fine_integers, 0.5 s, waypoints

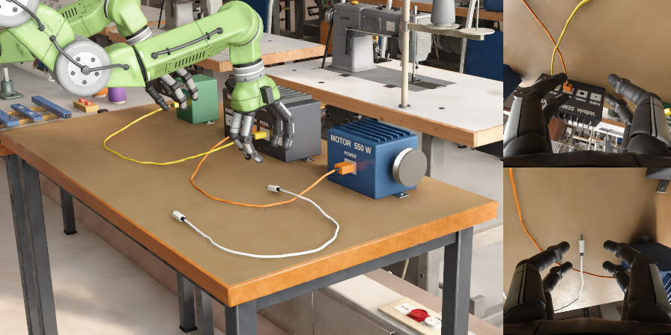R 500 -192 89, 19 -1 -98, 96 21 19, 50, tips 18 -33 147, 18 32 147, -18 33 146, -18 -33 147. L 425 123 129, 45 -8 -89, -24 95 -21, 59, tips 19 38 146, 18 -37 147, -18 -38 147, -18 38 147. Base. Camera -135 -1638 573, 36 88 -31, 92 -39 -3
50031,-19184,8869,18696,23240,1743,4977,1836,-3330,14655,1842,3247,14652,-1842,3331,14634,-1842,-3294,14654,42533,12258,12932,-3903,26513,-2127,5906,1866,3759,14634,1842,-3747,14666,-1842,-3771,14668,-1842,3794,14683,0,0,0

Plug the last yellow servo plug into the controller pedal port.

50088,-19197,11306,18182,22573,2647,4982,1836,-3375,14649,1842,3274,14653,-1842,3298,14629,-1842,-3323,14656,42565,12261,12925,-3905,26513,-2120,5950,1866,3737,14628,1842,-3694,14663,-1842,-3727,14663,-1842,3828,14686,17,0,2
